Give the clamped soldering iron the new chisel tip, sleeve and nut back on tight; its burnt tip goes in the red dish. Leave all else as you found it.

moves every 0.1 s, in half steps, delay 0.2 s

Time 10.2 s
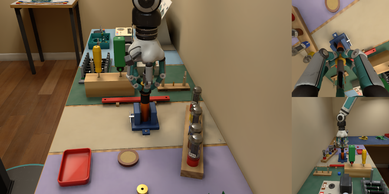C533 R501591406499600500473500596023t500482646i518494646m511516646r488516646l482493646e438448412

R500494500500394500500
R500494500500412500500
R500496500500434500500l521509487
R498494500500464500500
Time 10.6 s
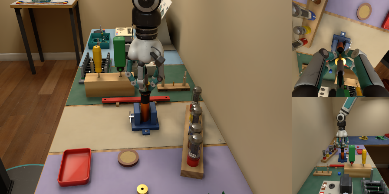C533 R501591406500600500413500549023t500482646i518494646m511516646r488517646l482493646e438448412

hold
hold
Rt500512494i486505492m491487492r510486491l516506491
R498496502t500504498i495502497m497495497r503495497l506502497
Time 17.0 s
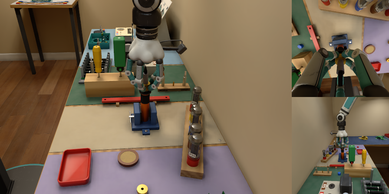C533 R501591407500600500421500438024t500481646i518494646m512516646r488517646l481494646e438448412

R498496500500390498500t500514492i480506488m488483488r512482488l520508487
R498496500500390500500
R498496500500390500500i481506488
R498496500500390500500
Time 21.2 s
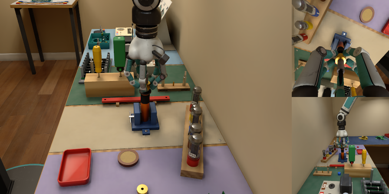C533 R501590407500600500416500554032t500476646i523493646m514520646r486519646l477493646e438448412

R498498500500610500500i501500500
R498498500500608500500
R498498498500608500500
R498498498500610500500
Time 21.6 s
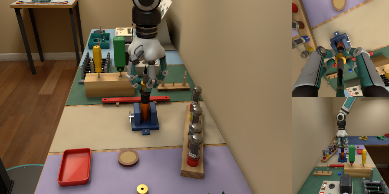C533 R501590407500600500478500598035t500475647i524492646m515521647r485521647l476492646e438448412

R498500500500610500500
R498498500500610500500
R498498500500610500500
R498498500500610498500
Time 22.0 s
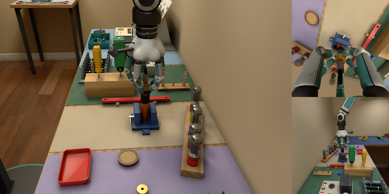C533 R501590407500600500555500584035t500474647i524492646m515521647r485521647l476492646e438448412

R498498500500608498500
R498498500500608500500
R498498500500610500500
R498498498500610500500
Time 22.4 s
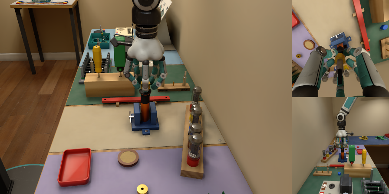C533 R501590407500600500598500519035t500474647i524492646m515521647r485521647l476492646e438447412

R498498498500610500500
R498498500500610500500
R498498500500610498500
R498498500500608498500
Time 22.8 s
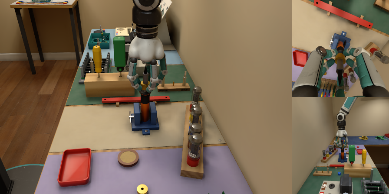C533 R501590407500600500581500442035t500474647i524492646m515521647r485521647l476492646e438448412

R496498499500608500500
R498498500500610500500
R498498500500610500500
R498500498500610500500
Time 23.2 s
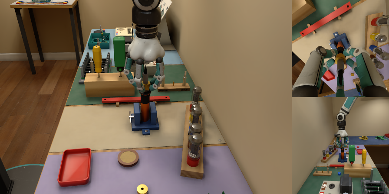C533 R501590407500600500515500401035t500474647i524492646m515521647r485521647l476492646e438448412

R498500498500610498500
R498498500500610498500
R498496500500608500500
R498498500500608500500
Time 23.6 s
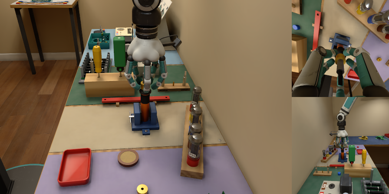C533 R501590407500600500439500421035t500474647i524492646m515521647r485521647l476492646e438448412

R498498500500602500500
R498498500500566500500
hold
R498498500500504500500
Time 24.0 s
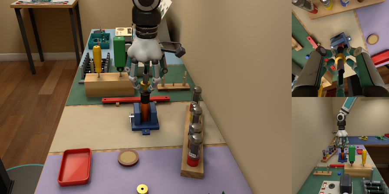C533 R501590407500600500401500483035t500474647i524492646m515521647r485521647l476492646e438448412

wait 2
Rt500502500i499500500m499498500r502498500l501500500
Rt500505500i496501500m497496500r503495500l504501500
Rt500505500m497496500r503495500
Rt500505500i495501500m496495500r504495500l504501501
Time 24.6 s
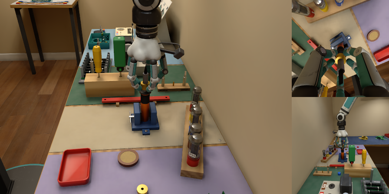C533 R501590407500600500401500488035t500475647i524492646m515520647r485520647l476492646e438448412

Rt500504500i495501500m499498499l504502500
Rt500503499i497501499m497496498r503496498l503501499
Rt500509495i489504494m492489493r508489492l510504494
Rt500515491i481506488m487482487r513482486l518506488
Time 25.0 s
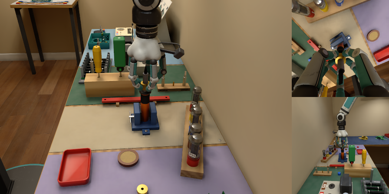C533 R501590407500600500401500487026t500479648i520493647m513517647r488517648l480494647e438448412

R498500498500498500500t500514492i482506489m488483488r512483488l516505490
R498498498500484498500t500511494i486505492m490487491r510487491l512503493
R498496500500468498500
R498496500500448500500i486504492m491487492
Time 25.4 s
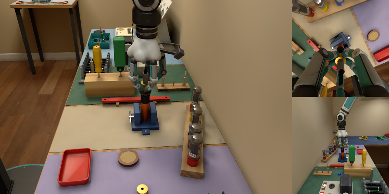C533 R501590407500600500401500486023t500480646i519494646m512516646r488515646l482494645e438448412

R498496500500430500500i486503492m492486492l512505493
R498496498500412500500
R498496498500398500500t500512494i484503492m492485491r512487491l513506493
R498496500500392500500t500514492i482503490m491483489r514485488l515507491
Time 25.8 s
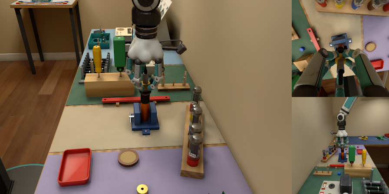C533 R501590407500600500416500446023t500480646i520495646m511517646r488515647l482493645e438448412

R498496500500390500500t500515492i480504489m489481488r515484487l517507490
R500496500500390500500t500516491i479505488m488481487r515483486l518507489
R500496500500390500500m488481487
R500496500500390500500r514482486
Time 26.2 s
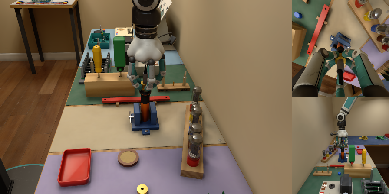C533 R501590407500600500479500402023t500480646i519494646m511516646r489515646l482494645e438448412

R498496500500390500500
R498496500500390500500
R498496500500390500500
R498496500500390500500
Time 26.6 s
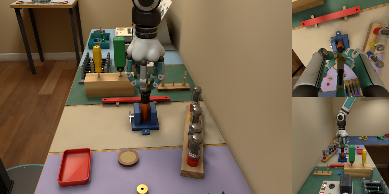C533 R501590407500600500556500417023t500481646i519494646m511516646r488515646l482494645e438448412

R498496500500390500500l518505490
R498496500500390500500
R498496500500390500500
R498496500500390500500
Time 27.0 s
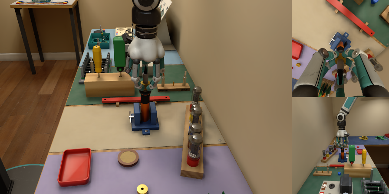C533 R501590407500600500599500483023t500480646i519494646m511516646r488515646l482494645e438447412

R498496500500390500500
R498496500500390500500
R498496500500390500500
R498496500500390500500
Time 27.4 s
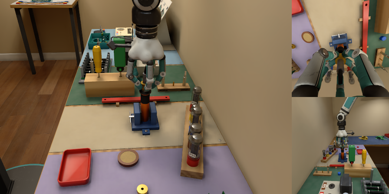C533 R501590407500600500581500559023t500480646i519494646m511516646r488515646l482494645e438447412

R498496500500390500500
R498496500500390500500
R498496500500388500500
R498496500500388500500
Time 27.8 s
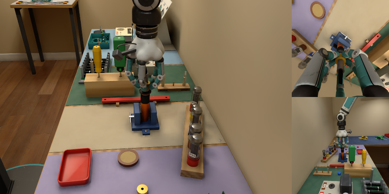C533 R501590407500600500513500599023t500480646i519494646m511516646r488515646l482494645e438447412

R498496500500390500500i479504487m490481487r515483486l516506490
R498496500500390500500
R498496500500394500500
R498496498500412500500
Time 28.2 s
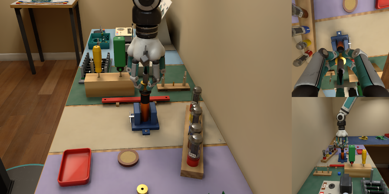C533 R501590407500600500437500578023t500480646i519494646m511516646r488515646l482494645e438448412

R498496498500434500500
R498496498500464500500t500514492i482505489m490484490r512485489l514503493
Rt500515491i481506488m488483489r513483488l516502492
Rt500516491i480507487m487483488r513482487l517502491
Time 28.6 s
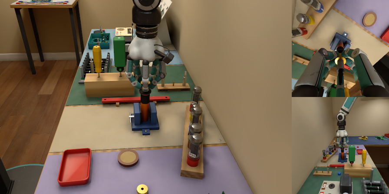C533 R501590407500600500405500530023t500480646i519493646m513515646r490516646l482496645e438448412

hold
Rt500513493i484505491m490487491r510486490l514501493
Rt500504498i494502497m497495497r504495497l505501498
Rt500499500i500499500m501500500r500501500l499500500
Ri501500500
Rt500499500i501500500m501500500r500500499
Rr500500499l500499500
Rt500497499i502499499m502502499r499502499l498499499
Rl497498499
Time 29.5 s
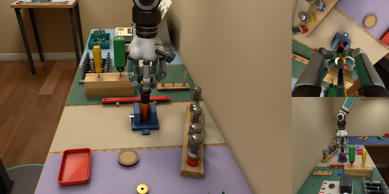C533 R501590407500600500404500529027t500478647i521493646m514517647r488518647l479495646e438447412

Rt500498500i502499500r499502500
Rm501502500l499499500
R498498500500506500500t500499501i501500501m500502501r498501501l500499502
R498494500500540498500l500499501
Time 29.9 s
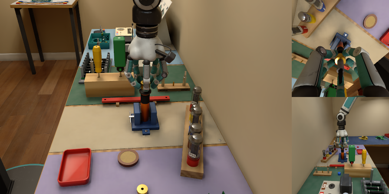C533 R501590407500600500404500529032t500476646i522492646m515518646r487520646l477494645e438447412

R498490500500580498500i501500500l499499501
R496488499500600500500
R496488499502602500500
R498488500500602500500
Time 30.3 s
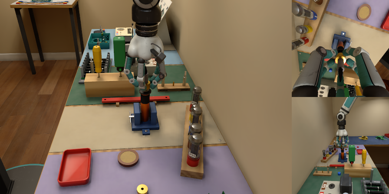C533 R501589407500600500422500563034t500475647i523492646m515520647r485520647l476493646e437447412

R500490498500602500500
R500490500500602500500
R498490500500604500500
R498490500500604500500
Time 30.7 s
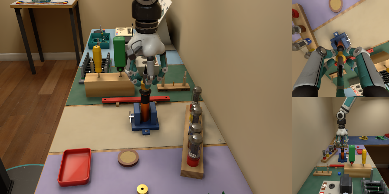C533 R501587407500600500486500599034t500475647i524492646m515520647r485520647l476492646e436445412

R498490500500602500500
R498488498500602500500
R498488498500596500500
R498490500500562500500
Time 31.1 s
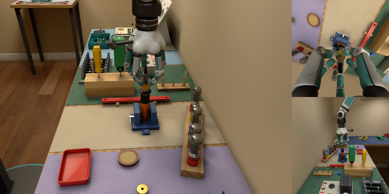C533 R501585407500600500558500582034t500475647i524492646m515520647r485520647l476492646e436444412

R498496500
hold
hold
Rt500502500i500501501m498499500r502498500l501500500
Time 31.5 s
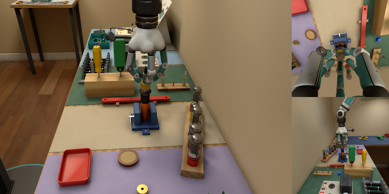C533 R501584407500600500583500555034t500475647i524492646m515520647r485520647l476492646e435443413

Rt500505500i497502501m496496500r503495500l504501500
Rt500505500i496502500r504495500
Rt500505500i495502500m497495500r504495500l504501500
Rt500505500i494502500m497495500r504495500l505501500
Rt500505500m497495500r504495499l505501500
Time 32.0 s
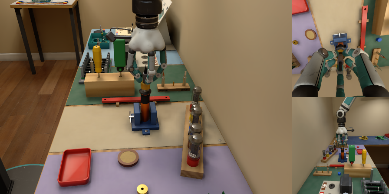C533 R501584407500600500583500556025t500480647i521493647m512517647r488516647l479493646e435444413

Rt500505500i494502500m496495500r504494499l505502500
Rt500505500i494502500m496495500r504495500l505502500
Rt500501500i494502500r500499500l505502500
Rt500500499i499500499m500499499l505502500
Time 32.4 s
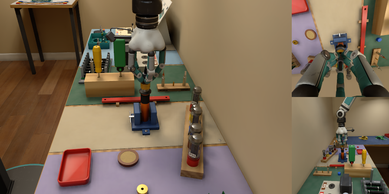C533 R501584407500600500583500556014t500485647i516495647m509512648r492511647l484495647e435444413

Rt500504499i496501498m497496498r503496498l502501499
Rt500508496i490503494m494491494r508491494l507502495
Rt500512494i484505491m490486491r511486491l512504492
Rt500510494i486504492m492488492r509488492l511503493
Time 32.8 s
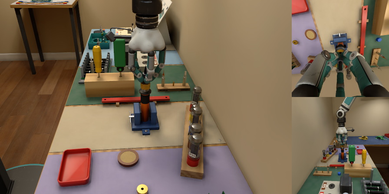C533 R501584407500600500583500556013t500485648i514495648m508512648r492511648l486496647e435443413

Rt500510495i487504493l510503494
R498494500
R498492500
R498488500
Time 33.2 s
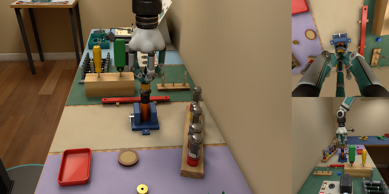C533 R501584407500600500583500556011t500486647i513496647m508511647r492510648l487496646e435444413

R498488500500498500500
R498492500500486500500
R498492500500468500500t500511494i486504492m492488492r510488491l512503493
R498492500500448498500t500512493i484504490m491486490r511487490l513504492
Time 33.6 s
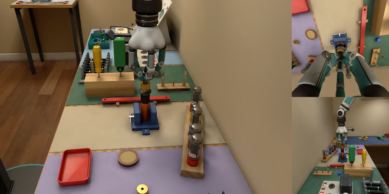C533 R501582407500600500582501557011t500486647i513496647m507511647r492510648l487496646e434443413

R498492500500430498500t500513492i482504489m491485489r513486489l514505491
R498492500500414500500l514506491
R498492500500402500500t500513493m491485490
R498492498500394500500
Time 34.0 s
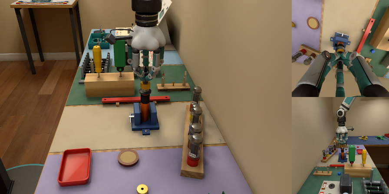C533 R501582407500600500551500586010t500486647i513497647m507511647r492510648l487495646e434442413

R498492498500394500500
R498492500500394500500
R498492500500394500500
R498492500500392500500i482502490m492484490
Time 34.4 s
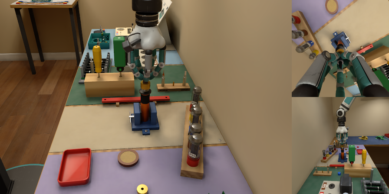C533 R501582407500600500478500598010t500486647i513497647m507511647r492510648l487495646e434442412

R498494500500394500500
R498498500500406500500
R498498498500426500500
R498498498500454500500
